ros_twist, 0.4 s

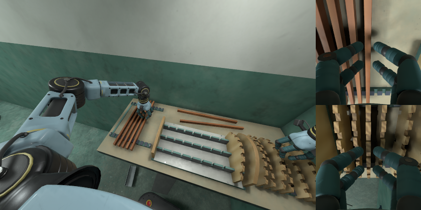R 516 -393 152, 0 0 -100, 13 -99 0, 15, tips 19 -15 131, 19 15 131, -19 15 131, -19 -15 131. L 517 302 59, 0 -1 -100, 13 -99 1, 15, tips 19 15 131, 19 -16 131, -19 -16 131, -19 16 131. Base. Camera 129 33 618, 65 29 -70, 41 -91 0

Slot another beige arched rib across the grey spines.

right_twist: {linear: {x: 0.000, y: 0.000, z: -0.060}, angular: {x: -0.02, y: -0.01, z: 0.00}}
right_gripper: {position: 0.003}
right_thumb: {thumb_x: 0.000, thumb_y: 0.015, thumb_z: 0.000}
right_index: {index_x: 0.000, index_y: -0.015, index_z: 0.000}
right_middle: {middle_x: 0.000, middle_y: -0.015, middle_z: 0.000}
right_ring: {ring_x: 0.000, ring_y: 0.014, ring_z: 0.000}
left_twist: {linear: {x: 0.000, y: 0.000, z: 0.000}, angular: {x: 0.00, y: 0.00, z: 0.00}}
left_gripper: {position: 0.015}
left_thumb: {thumb_x: 0.000, thumb_y: 0.000, thumb_z: 0.000}
left_index: {index_x: 0.000, index_y: 0.000, index_z: 0.000}
left_middle: {middle_x: 0.000, middle_y: 0.000, middle_z: 0.000}
left_ring: {ring_x: 0.000, ring_y: 0.000, ring_z: 0.000}
cmd_vel: {linear: {x: 0.000, y: 0.000}, angular: {z: 0.000}}
